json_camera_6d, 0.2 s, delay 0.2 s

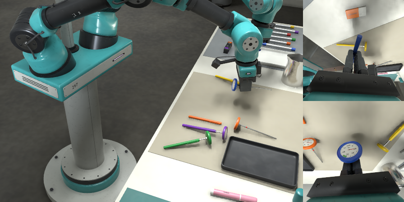R 329 -50 1193, 13 79 60, 7 -61 79, 3. L 380 -193 1309, -21 86 47, 54 50 -68, 8. Camera 750, 1 -80 -59
{"right": {"position": [0.329, -0.050, 1.193], "rotation": [-0.988, 0.063, 0.140, 0.073, -0.609, 0.790], "gripper": 0.003}, "left": {"position": [0.380, -0.193, 1.309], "rotation": [0.816, -0.108, 0.567, 0.537, 0.502, -0.678], "gripper": 0.008}}

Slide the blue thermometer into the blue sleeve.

{"right": {"position": [0.266, -0.080, 1.207], "rotation": [-0.959, 0.280, -0.051, -0.217, -0.602, 0.769], "gripper": 0.000}, "left": {"position": [0.353, -0.182, 1.302], "rotation": [0.866, -0.056, 0.498, 0.448, 0.531, -0.719], "gripper": 0.000}}
